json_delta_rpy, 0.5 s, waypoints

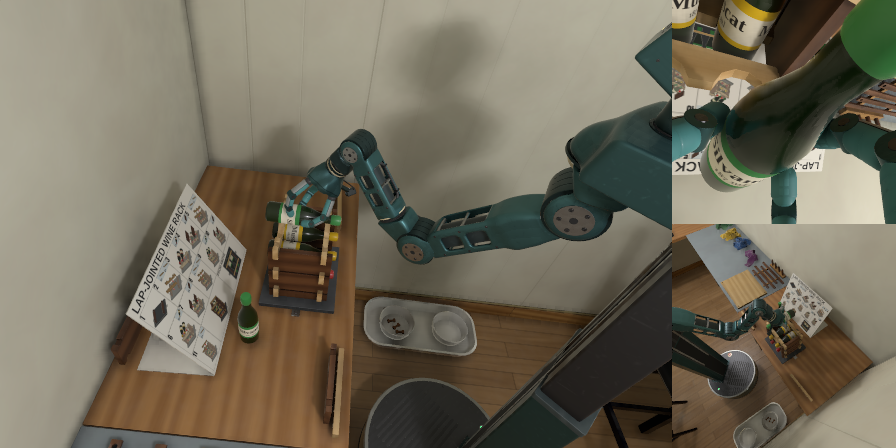R 569 222 310, 12 63 -77, -67 62 41, 47, tips 0 -48 152, 21 12 149, -19 11 149. Base. Camera 18 706 1026, 47 -53 -71, -68 -73 10

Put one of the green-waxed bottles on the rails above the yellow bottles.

{"arm": {"position": {"x": -1.8, "y": -2.3, "z": -21.8}, "rotation": {"roll": 0.5, "pitch": -0.3, "yaw": -0.1}, "grip": 0.22, "thumb": {"thumb_x": 0.0, "thumb_y": 43.0, "thumb_z": -16.8}, "index": {"index_x": -16.6, "index_y": -25.0, "index_z": -14.1}, "middle": {"middle_x": 5.0, "middle_y": -22.0, "middle_z": -7.0}}, "base": {"forward": -0.1, "left": 0.0, "turn_left": 0.0}}
